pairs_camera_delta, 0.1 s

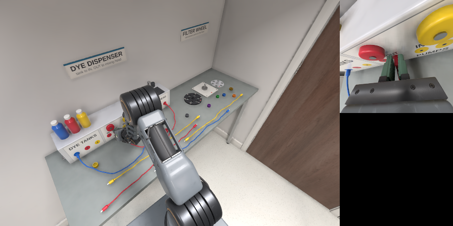R -297 108 875, -70 0 72, 70 -22 68, 12. Base. Camera 747, 0 -72 -70

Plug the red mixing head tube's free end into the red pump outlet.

position x=+0 y=+1 z=+1 rotation rx=-0.4 ry=-0.1 rz=-0.3 grip=+12 | base forward=+0 left=+0 turn_left=+0.0
